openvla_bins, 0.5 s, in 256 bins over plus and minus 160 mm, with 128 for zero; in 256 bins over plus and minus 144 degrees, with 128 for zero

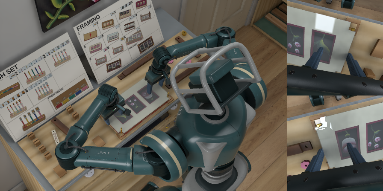R 52 -37 1877, -11 61 78, -74 48 -48, 62. L -127 93 1784, 5 49 87, -74 60 -30, 63. Base. Camera 1588, 3 -55 -83

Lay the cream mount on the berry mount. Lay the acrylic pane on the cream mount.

128 129 129 128 128 128 141 127 129 129 128 128 128 143 128 128 128
